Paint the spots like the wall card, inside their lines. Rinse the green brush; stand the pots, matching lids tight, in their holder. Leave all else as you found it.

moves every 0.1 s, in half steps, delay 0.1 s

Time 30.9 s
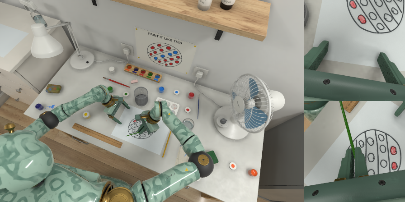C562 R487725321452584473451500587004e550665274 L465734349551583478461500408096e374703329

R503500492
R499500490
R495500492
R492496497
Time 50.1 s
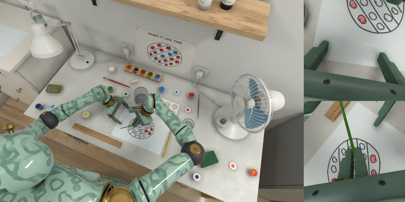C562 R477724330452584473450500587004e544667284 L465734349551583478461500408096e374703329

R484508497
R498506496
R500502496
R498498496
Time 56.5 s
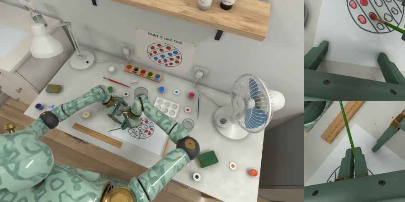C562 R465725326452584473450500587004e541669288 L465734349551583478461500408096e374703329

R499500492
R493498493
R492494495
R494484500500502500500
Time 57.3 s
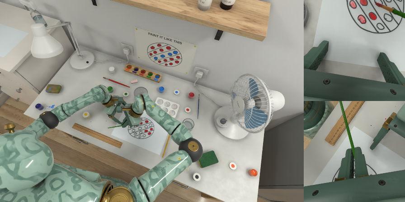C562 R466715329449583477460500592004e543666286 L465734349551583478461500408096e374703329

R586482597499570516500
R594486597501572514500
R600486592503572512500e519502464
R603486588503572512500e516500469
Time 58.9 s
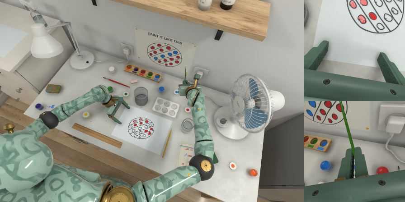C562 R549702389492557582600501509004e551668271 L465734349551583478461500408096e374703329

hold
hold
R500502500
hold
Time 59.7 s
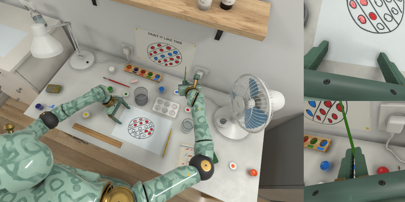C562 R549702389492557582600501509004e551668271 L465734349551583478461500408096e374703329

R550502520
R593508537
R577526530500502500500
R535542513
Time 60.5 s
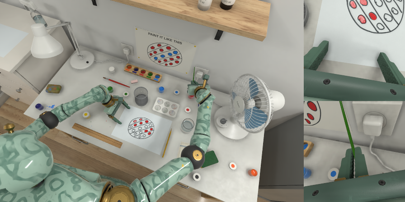C562 R563713395493557582600501508004e545674281 L465734349551583478461500408096e374703329

hold
R500504500
L498510500
R500498500
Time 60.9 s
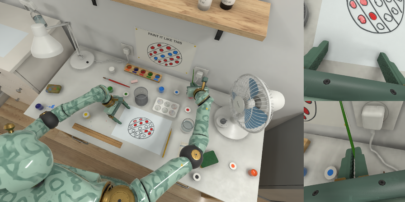C562 R563716395493557582600501508004e544675282 L465734349551583478461500408096e374703329

R500488500
R498474500
R494450496500496500500
R481434489498488500500
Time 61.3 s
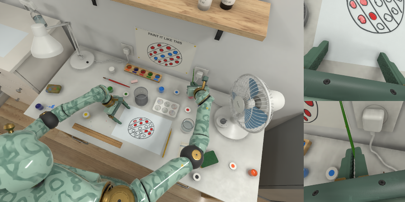C562 R563712395493557582600501508004e545673281 L465734349551583478461500408096e374703329

R439450465492466499500
R399480440490442497500
R380502423488430495500
R375510418488428495500
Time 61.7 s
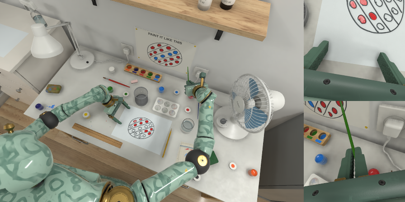C562 R548703386471562573593500537004e550669273 L465734349551583478461500408096e374703329

R379514413487428493500
R382516409489430493500
R384516405489432493500
R388516403491432491500e505490492
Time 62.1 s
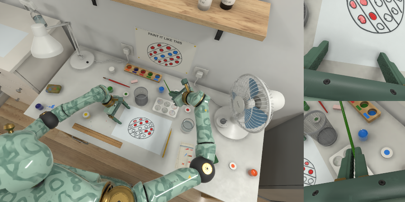C562 R523706366444569546563499578004e552668268 L465734349551583478461500408096e374703329

R394514400493432489500e504488496
R399514396493432489500e502492498
R403514391495432488500e500492502
R407514391497434488500
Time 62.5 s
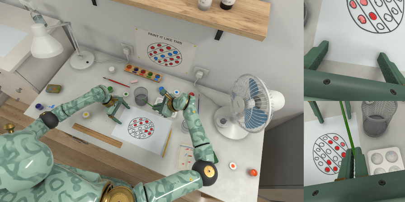C562 R503708347436575517524499597004e553666266 L465734349551583478461500408096e374703329

R413516389499434488500
R419518386499432490500
R429526393501436490500
R441540408501446490500
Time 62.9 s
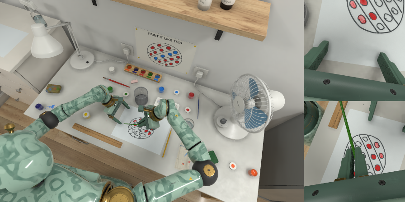C562 R483712320445581483470500595004e553666268 L465734349551583478461500408096e374703329

R463552443502466494500
R484558475500484498500
R495538492
R500514498
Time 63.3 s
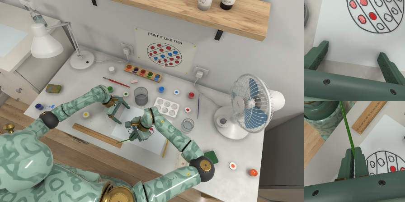C562 R477723310453584472450500587004e551670270 L465734349551583478461500408096e374703329

hold
hold
hold
hold
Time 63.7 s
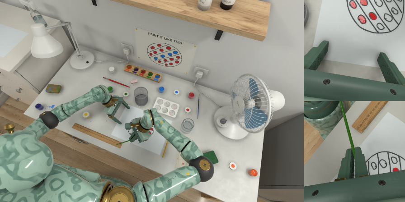C562 R477724309453584473450500587004e551670270 L465734349551583478461500408096e374703329

R500498502
R502498502
hold
hold
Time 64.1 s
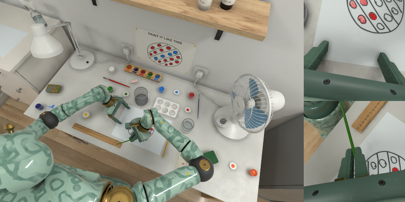C562 R477723310453584473450500587004e551670270 L465734349551583478461500408096e374703329

hold
hold
hold
hold
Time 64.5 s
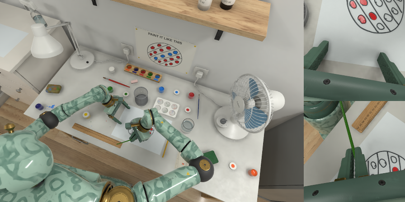C562 R477723310453584473450500587004e551670270 L465734349551583478461500408096e374703329

hold
hold
hold
hold
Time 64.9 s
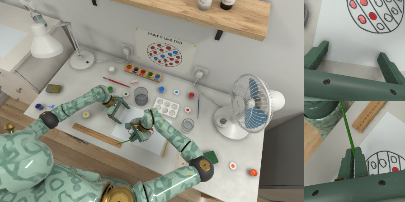C562 R477723310453584473450500587004e551670270 L465734349551583478461500408096e374703329

hold
hold
hold
hold
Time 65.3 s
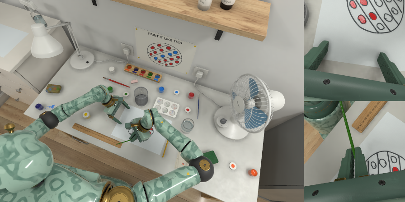C562 R477723310453584473450500587004e551670270 L465734349551583478461500408096e374703329

hold
hold
hold
hold
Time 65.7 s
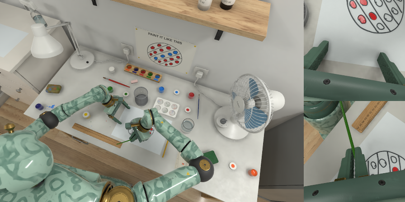C562 R477723310453584473450500587004e551670270 L465734349551583478461500408096e374703329

hold
hold
hold
hold
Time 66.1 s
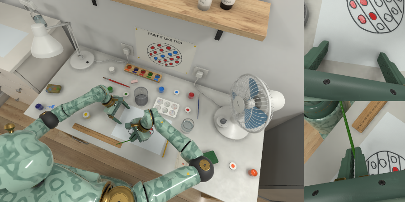C562 R477723310453584473450500587004e551670270 L465734349551583478461500408096e374703329

hold
hold
hold
hold
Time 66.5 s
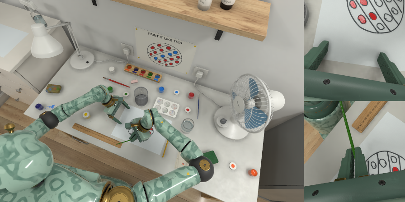C562 R477723310453584473450500587004e551670270 L465734349551583478461500408096e374703329

hold
hold
hold
hold
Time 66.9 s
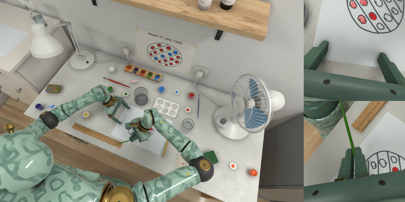C562 R477723310453584473450500587004e551670270 L465734349551583478461500408096e374703329

hold
hold
hold
hold
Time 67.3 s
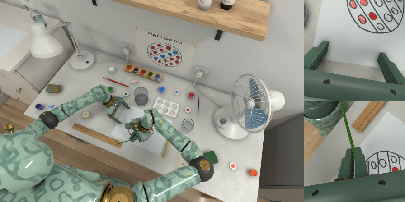C562 R477723310453584473450500587004e551670270 L465734349551583478461500408096e374703329

hold
hold
hold
hold
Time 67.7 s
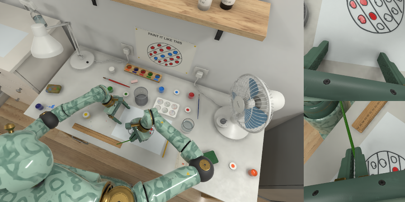C562 R477723310453584473450500587004e551670270 L465734349551583478461500408096e374703329

hold
hold
R500506502
R502510502
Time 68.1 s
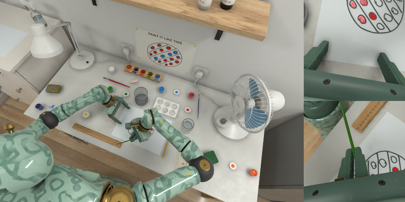C562 R477724310453584473450500587004e551670270 L465734349551583478461500408096e374703329

R502508500
R500502496
R496500496
R494500498
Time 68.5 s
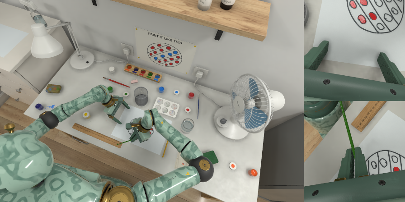C562 R477725310453584473450500587004e551670270 L465734349551583478461500408096e374703329

R496500502
R500498506
R505498508
R506500506
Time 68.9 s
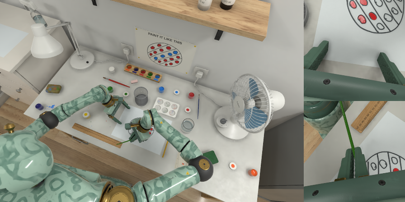C562 R477725310453584473450500587004e551670271 L465734349551583478461500408096e374703329

R508500499
R507500493
R501500492
R495500492
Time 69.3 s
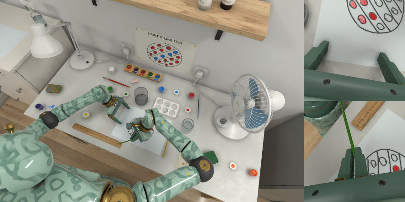C562 R478725310452584473450500587004e552670269 L465734349551583478461500408096e374703329

R492500495
R490500497
R490500501
R492500505e497492510
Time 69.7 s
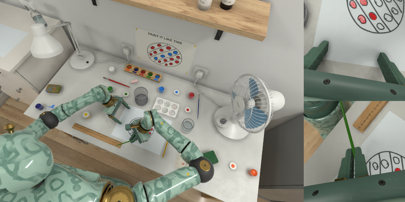C562 R477725309453584473450500587004e551670270 L465734349551583478461500408096e374703329

R499500508e498496506
R503498510e498498504
R507500507
R508500505
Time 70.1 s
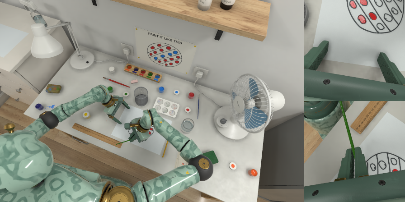C562 R476725310452584473450500587004e551670271 L465734349551583478461500408096e374703329

R510500503
R510500501
R506500496
R503500492
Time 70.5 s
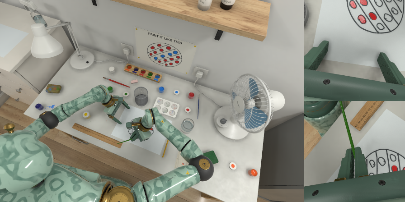C562 R478725311452584473450500587004e551669270 L465734349551583478461500408096e374703329

R497500492
R494500494
R492494497
R490490497
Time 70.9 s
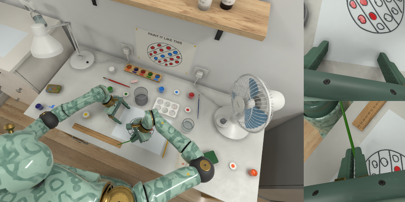C562 R477725309453584473450500587004e552669270 L465734349551583478461500408096e374703329

R474494496
R461500495
R472506496
R490508499
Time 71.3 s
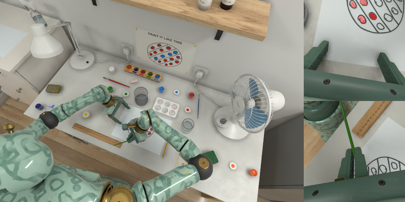C562 R472724308453584473450500587004e550670273 L465734349551583478461500408096e374703329

R498506498
R498502500
R498500502
R500498504
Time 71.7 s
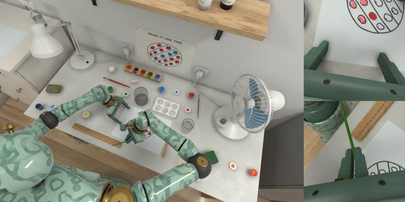C562 R471725308453584473450500587004e550671273 L465734349551583478461500408096e374703329

R504498504
R506500500
R504500496
R498500494
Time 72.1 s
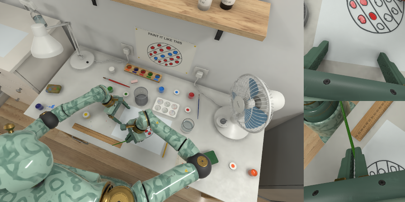C562 R472725308452584473450500587004e550671273 L465734349551583478461500408096e374703329

R494500494
R492500497
R494500500
R498500504
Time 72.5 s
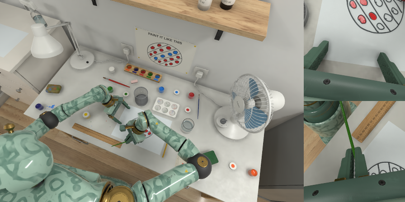C562 R470725307453584473450500587004e550671273 L465734349551583478461500408096e374703329

R503500508
R505500508
R507500507
R506500506
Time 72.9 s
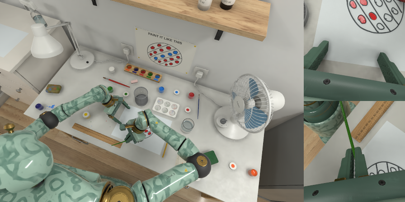C562 R471725309452584473450500587004e550671273 L465734349551583478461500408096e374703329

R506500500
R504500494
R499500492
R495498492
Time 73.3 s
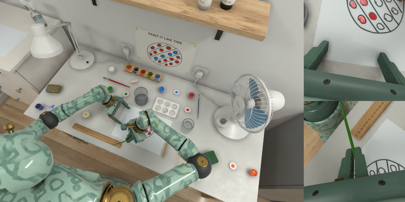C562 R472725308453584473450500587004e550671273 L465734349551583478461500408096e374703329

R494494496
R494490502
R500492526
R506496546
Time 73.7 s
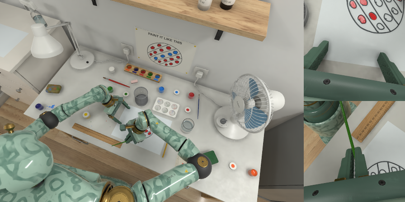C562 R471724308453584473450500587004e550670273 L465734349551583478461500408096e374703329

R505498536
hold
R502500502
hold
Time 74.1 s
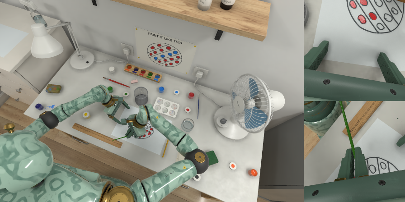C562 R472723314453584473450500587004e548670277 L465734349551583478461500408096e374703329

hold
hold
hold
hold
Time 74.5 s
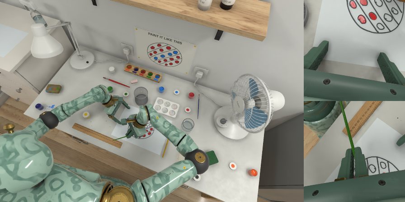C562 R472723314453584473450500587004e548670277 L465734349551583478461500408096e374703329

hold
hold
hold
hold
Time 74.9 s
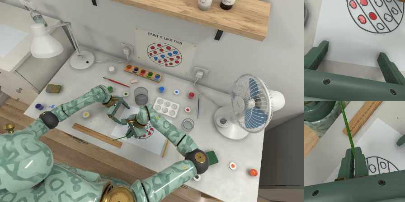C562 R472723314453584473450500587004e548670277 L465734349551583478461500408096e374703329

hold
hold
hold
hold
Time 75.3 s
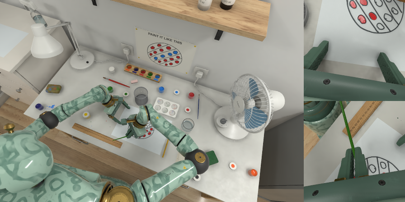C562 R472723314453584473450500587004e548670277 L465734349551583478461500408096e374703329

hold
hold
hold
hold
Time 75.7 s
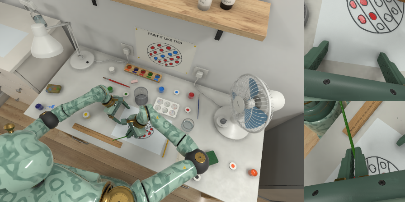C562 R472723314453584473450500587004e548670277 L465734349551583478461500408096e374703329

R500506500
R502512502
R504510500
R502502498
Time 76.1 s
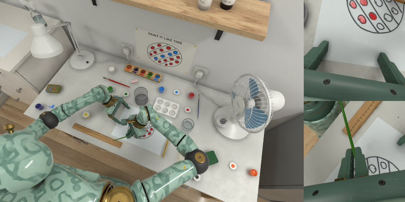C562 R472725315453584473450500587004e548671276 L465734349551583478461500408096e374703329

R498498496
R494500498
R494500502
R496500506
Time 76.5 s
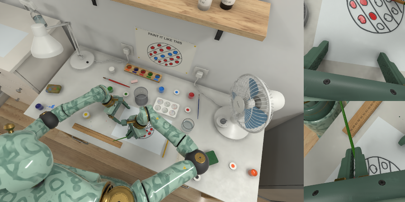C562 R472725314453584473451500587004e548671276 L465734349551583478461500408096e374703329

R503498508
R506500506
R510500499
R510500495
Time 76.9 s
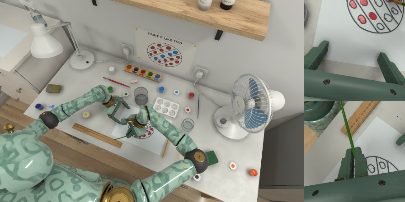C562 R472725315453584473450500587004e548671277 L465734349551583478461500408096e374703329

R504500494
R497500492
R493500493
R490500495
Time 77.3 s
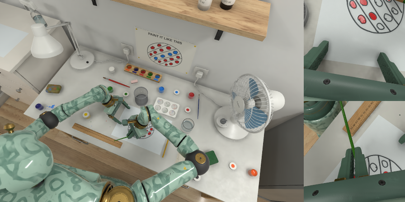C562 R473725314453584473450500587004e549671276 L465734349551583478461500408096e374703329

R488500499
R490500505
R497500508
R501500510
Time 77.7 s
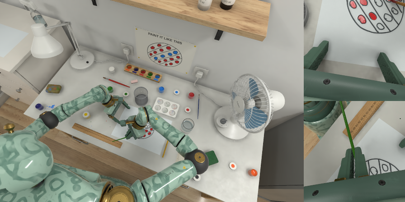C562 R471725314453584473450500587004e548671277 L465734349551583478461500408096e374703329

R505498508
R509498507
R510500505
R510500501
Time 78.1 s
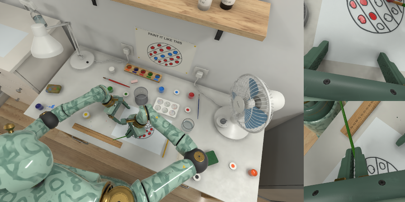C562 R472725316452584473450500587004e548671277 L465734349551583478461500408096e374703329

R508500497
R506500494
R499500490
R495500492
